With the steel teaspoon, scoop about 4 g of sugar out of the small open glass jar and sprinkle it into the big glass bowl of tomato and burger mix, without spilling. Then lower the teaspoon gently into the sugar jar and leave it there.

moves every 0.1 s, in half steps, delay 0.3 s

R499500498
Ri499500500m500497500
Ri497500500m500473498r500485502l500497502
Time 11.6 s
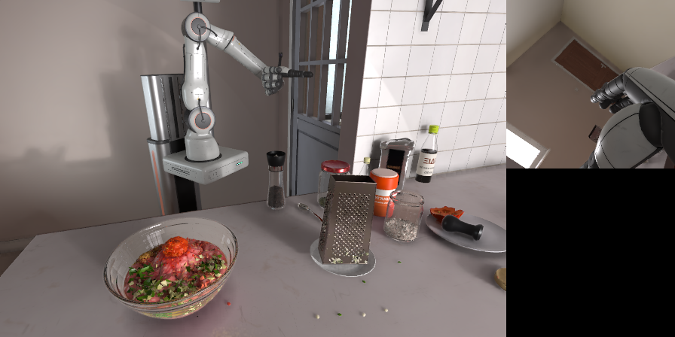C521 R537511509561498420421492440137t521485675i530648677m506649678r482650673l460647646e443466544

Ri494500500m501438479r501441491l502469509
Ri493500499m502425446r502417458l509424494
Rm503448440r503433425l510416454
Rm502480460r502472437l506449436
Rr501496469l501488453
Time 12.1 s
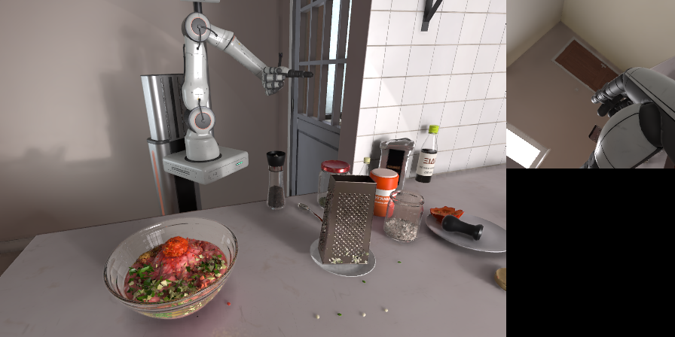C521 R537511509561498420421492440117t521484675i525648677m506597664r483604669l462623654e443466544

R497498497m500499491r501500493l500502480
Ri500501500r500500497l501502492
R501500492501500504500t500506501i500496500r500500498
R504502483500500513500t500511501i500490500
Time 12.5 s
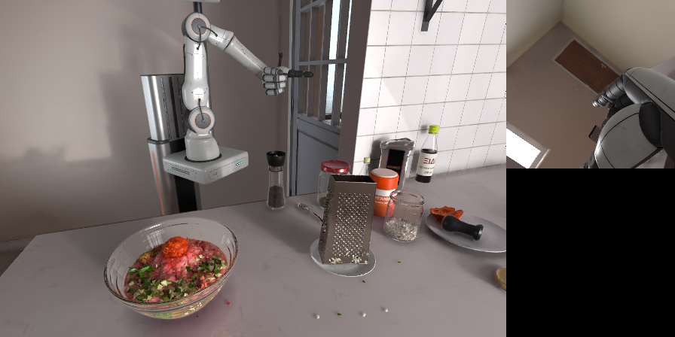C521 R537511509561498420421492440097t521484675i522643678m509562611r485557596l469554590e443466544

R504502478500500518500t500514501i500488500
R505504475500500521500t500513500i500489500
R507506468501500526500t500512500i500488500
R510508460503498531500t500512500i500489500
